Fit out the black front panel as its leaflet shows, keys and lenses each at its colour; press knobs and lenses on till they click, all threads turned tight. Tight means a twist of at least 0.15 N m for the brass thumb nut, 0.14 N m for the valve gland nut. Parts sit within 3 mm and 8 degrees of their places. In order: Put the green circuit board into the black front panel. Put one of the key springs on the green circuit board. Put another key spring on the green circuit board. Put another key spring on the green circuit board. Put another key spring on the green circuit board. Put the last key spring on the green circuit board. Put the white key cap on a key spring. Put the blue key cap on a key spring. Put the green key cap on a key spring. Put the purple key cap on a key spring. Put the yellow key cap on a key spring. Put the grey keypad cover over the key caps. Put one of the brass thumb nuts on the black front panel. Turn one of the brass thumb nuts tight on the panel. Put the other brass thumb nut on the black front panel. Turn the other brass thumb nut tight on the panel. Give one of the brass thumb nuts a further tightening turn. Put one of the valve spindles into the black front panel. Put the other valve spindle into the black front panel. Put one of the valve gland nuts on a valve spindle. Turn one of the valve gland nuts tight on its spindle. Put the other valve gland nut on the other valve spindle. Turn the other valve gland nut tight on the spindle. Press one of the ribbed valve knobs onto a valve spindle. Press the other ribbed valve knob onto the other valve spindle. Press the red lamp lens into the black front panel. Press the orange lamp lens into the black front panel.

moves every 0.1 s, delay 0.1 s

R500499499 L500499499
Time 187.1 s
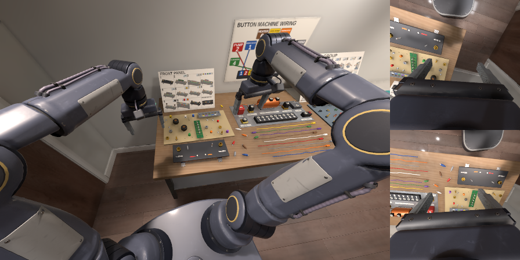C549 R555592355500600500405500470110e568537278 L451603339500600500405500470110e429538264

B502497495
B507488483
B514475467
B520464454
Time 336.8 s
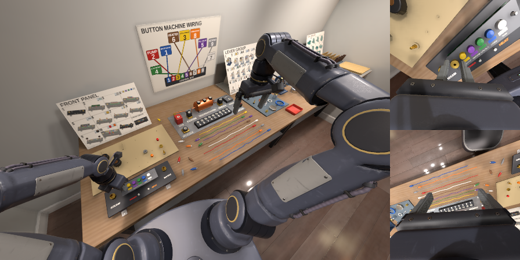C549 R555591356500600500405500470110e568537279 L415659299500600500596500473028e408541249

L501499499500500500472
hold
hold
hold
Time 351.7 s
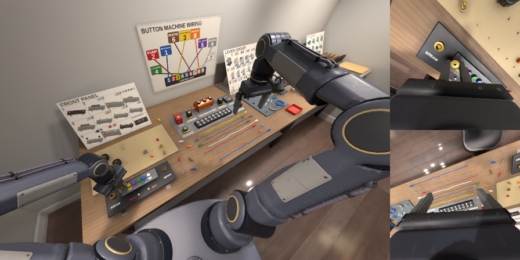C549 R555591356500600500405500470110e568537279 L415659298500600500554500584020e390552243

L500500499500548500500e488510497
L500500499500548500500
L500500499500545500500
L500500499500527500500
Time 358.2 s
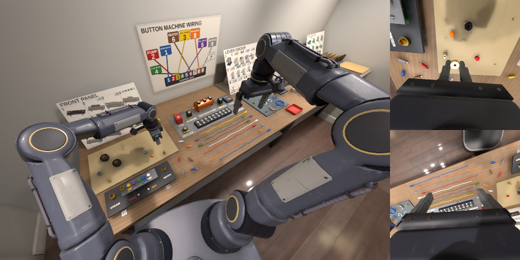C549 R555591355500600500405500470110e568537278 L446652355500600501436499577021e408565292

L500496460500457499500
L500499460499457499500
L501499459499456500500
L500500460499458500500
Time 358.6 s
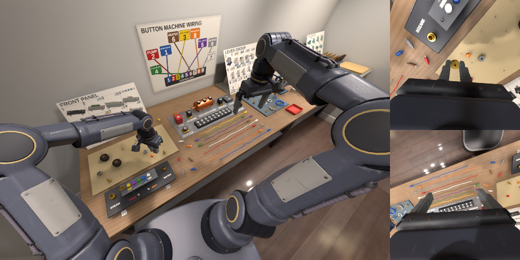C549 R555591355500600500405500470110e568537278 L446651339500600500403500523021e409553281

L500499459500457500500
L500499459500457500500e505481473
L501501462500460500500
L500508473500471499500
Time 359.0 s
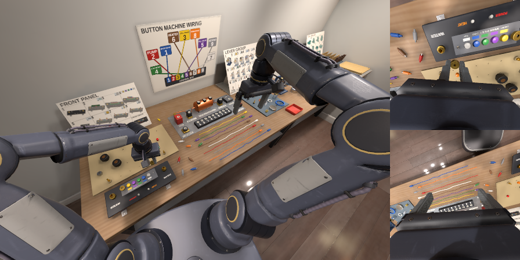C549 R555591356500600500405500470110e568537278 L446651322500600500408500462021e412545269

L500513483500483499500
L500512492499492500500
L500507498
hold
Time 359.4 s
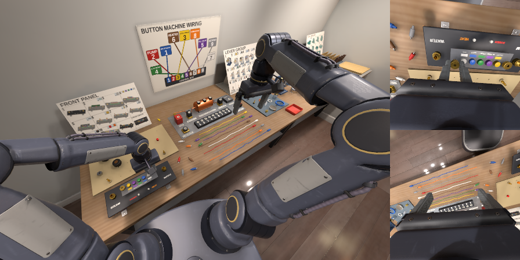C549 R555591356500600500405500470110e568537278 L446656318500600500415500447021e413545270

L500500499
hold
hold
L500501499
L500504499501500500500
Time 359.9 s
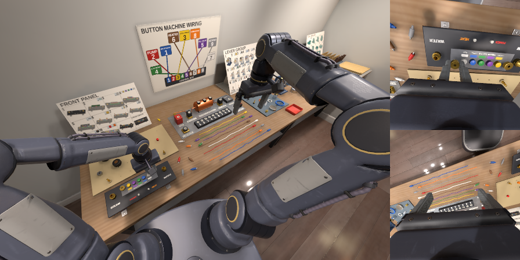C549 R555591356500600500405500470110e568537278 L446656318500600500415500447021e413545270

L500506499
L500506499
hold
hold
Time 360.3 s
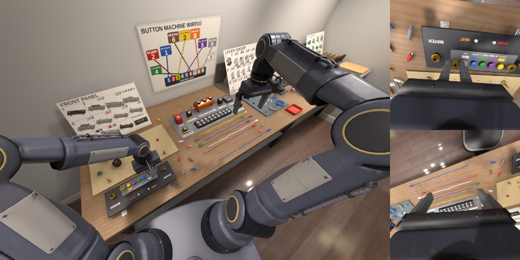C549 R555591356500600500405500470110e568537278 L446659318500600500415500447021e414546272

hold
L500501499
L499503499500504500500
L499502499500522500500
L499501499500540500500
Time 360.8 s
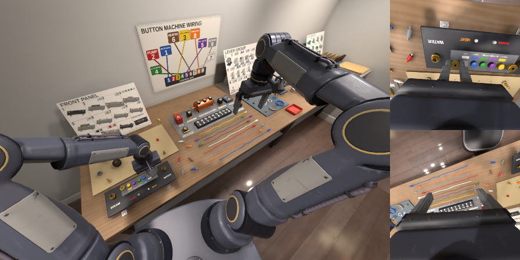C549 R555591356500600500405500470110e568537278 L446659318500600500412500453021e413546272

L499501499500550500500
L499501499500551500500
L500501499500551500500e485510503
L500501499500551500500
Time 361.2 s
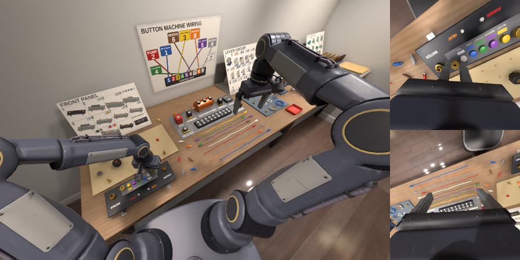C549 R555591356500600500405500470110e568537278 L446659318500600500403500523021e407550273

L500501499500551500500
L500501499500552500500
L500501499500551500500
L500501499500551500500e486512504
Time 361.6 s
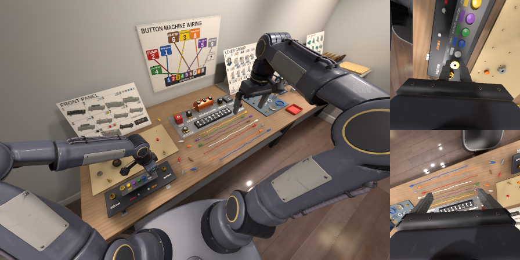C549 R555591356500600500405500470110e568537278 L446659318500600500446500584021e402553274

L500501499500552500500
L500500499501552500500
L500500499501553500500
L500500499500553500500e486514504
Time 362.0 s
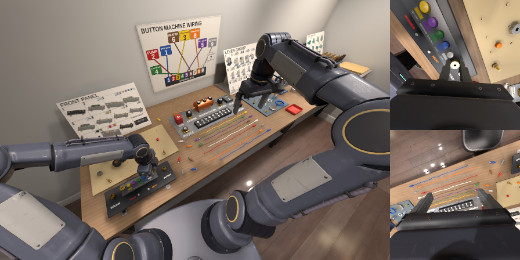C549 R555591356500600500405500470110e568537278 L446659318500600500520500598021e397558275

L500500499500551500500
L500500499501551500500
L500500499501552500500
L500500498500551500500e488515504
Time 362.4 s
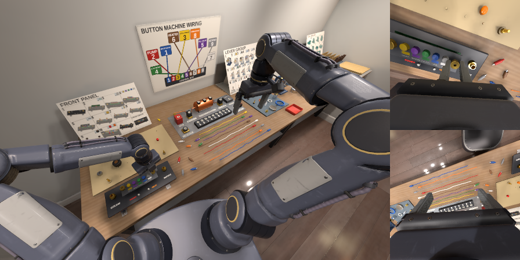C549 R555591355500600500405500470110e568537278 L446659318500600500582500557021e392563276

L500500498500551500500
L500500498500549500500
L500500498500530500500
L500500498500511500500
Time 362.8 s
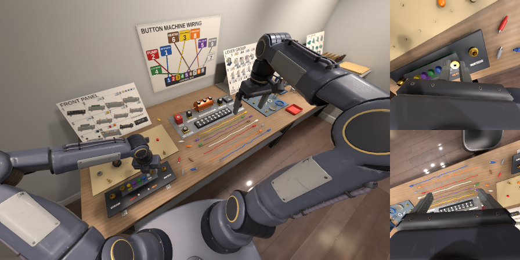C549 R555592355500600500405500470110e568537278 L446660318500600500599500489021e388568277

hold
hold
L500500498500499500510
L500500498500499500507
hold
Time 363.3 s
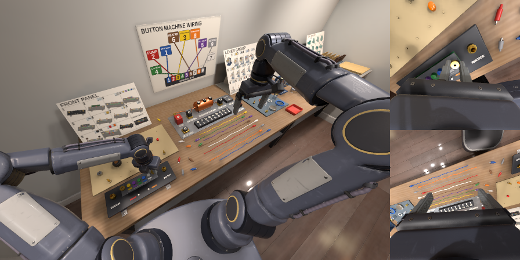C549 R555592355500600500405500470110e568537278 L446660318500600501599500485021e388568277

L500500499
hold
hold
L500499499500496500500
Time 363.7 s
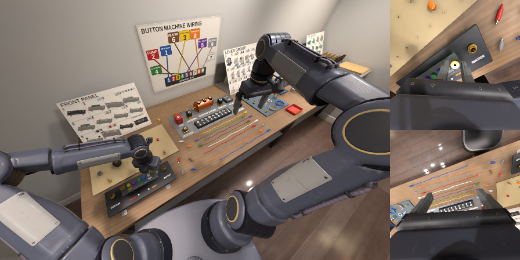C549 R555592355500600500405500470110e568537278 L446660318500600500599500486028e388568277

L500499499500477500500
L499499499500457500500e507490497
L500499499500448500500
L500499499500447500500
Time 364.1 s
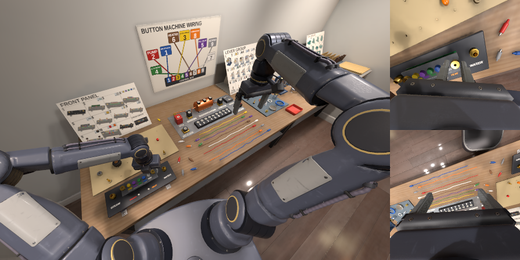C549 R555591355500600500405500470110e568537278 L446660318500600500596500528028e391565276

L500499500500445500500
L500499499500445500500e511488498
L500499499500446500500
L500499499500445500500
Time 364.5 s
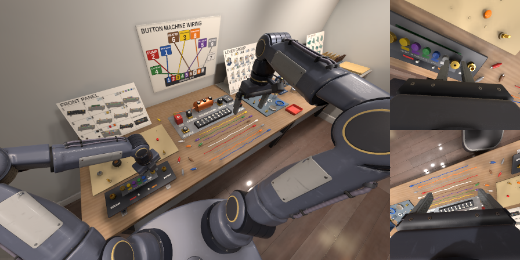C549 R555591356500600500405500470110e568537278 L446660318500600500546500589028e396559275

L500499499500445500500
L500500499500446500500
L500500499500445500500e511491498
L500499499500446500500
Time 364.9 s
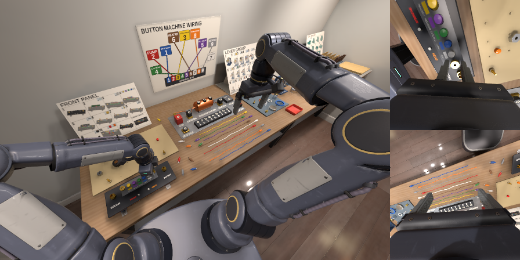C549 R555591356500600500405500470110e568537278 L446660318500600500466500594028e402554274

L499499499500446500500
L499499499500446500500
L500499499501445500500
L500500499500446500500
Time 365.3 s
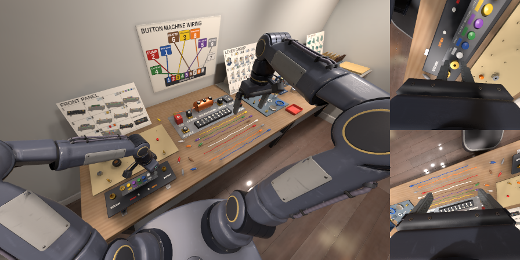C549 R555591356500600500405500470110e568537278 L446659318500600500408500539028e408549273

L500500499500447499500e510494499
L500499500500446499500
L500499499500446500500
L500499499500446500500
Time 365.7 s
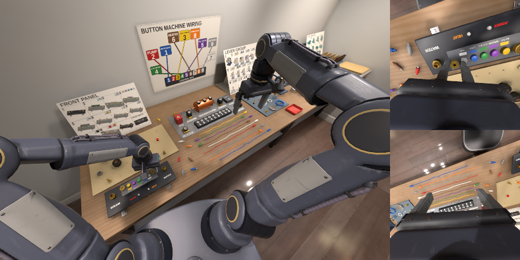C549 R555591356500600500405500470110e568537278 L446659318500600500408500461028e413546272

L500500499500446500500
L500500499500446500500e511495499
L500499499500446500500
L500499499500445500500
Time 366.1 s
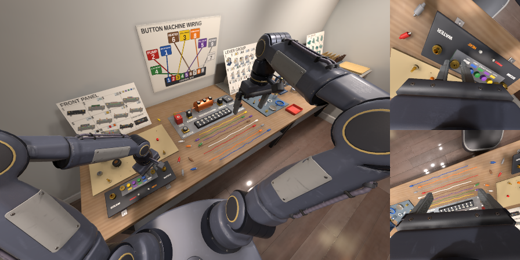C549 R555591356500600500405500470110e568537278 L446659318500600500465500406028e419544271

L500499499501446500500
L500499499501450500500
L499499499500469500500
L499500499500489500500
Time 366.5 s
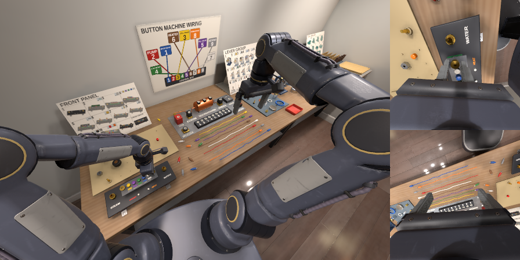C549 R555591356500600500405500470110e568537278 L446659318500600500539500408028e425542271

hold
L500500499500500500472
hold
hold
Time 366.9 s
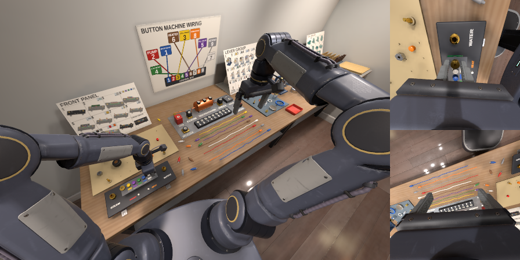C549 R555591356500600500405500470110e568537278 L446659318500600500542500409028e425542271

hold
hold
hold
L500499499500504500500
L500499499500523500500
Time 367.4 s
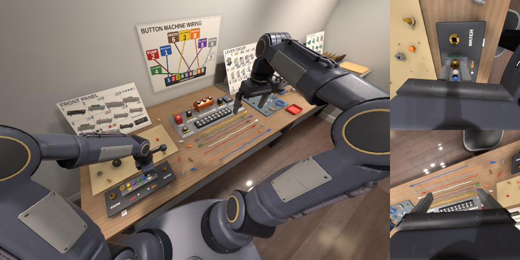C549 R555591356500600500405500470110e568537278 L446659318500600500542500409021e425542271

L500499499500543500500
L500499499500552500500e482506501
L500499499500554500500
L500499499500554500500
